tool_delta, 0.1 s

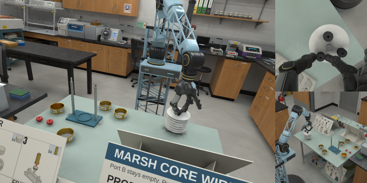R 281 449 772, 0 100 -1, 87 0 50, 21, tips 0 -25 175, 30 120 161, 0 19 177, -30 120 161. Base. Camera 619, 5 43 90, 99 -11 0

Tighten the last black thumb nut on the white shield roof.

R500501500499500550484t500512496i500492506m500485495r500492506 B500500500
